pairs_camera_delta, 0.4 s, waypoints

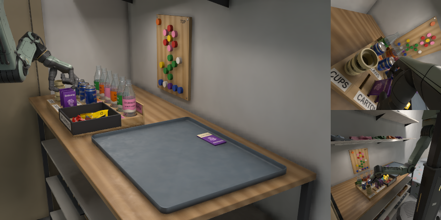R -457 -87 1633, 16 99 0, 87 -15 48, 31, tips 21 22 132, 21 91 134, 8 53 82, -13 50 73. Base. Camera 523, 0 -95 -31

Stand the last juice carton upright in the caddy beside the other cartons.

position x=+0 y=+0 z=+0 grip=+8 thumb thumb_x=-2 thumb_y=-6 thumb_z=+8 index index_x=-2 index_y=+5 index_z=+8 middle middle_x=+0 middle_y=-1 middle_z=+6 ring ring_x=+0 ring_y=-1 ring_z=+5 | base forward=+0 left=+0 turn_left=+0.0
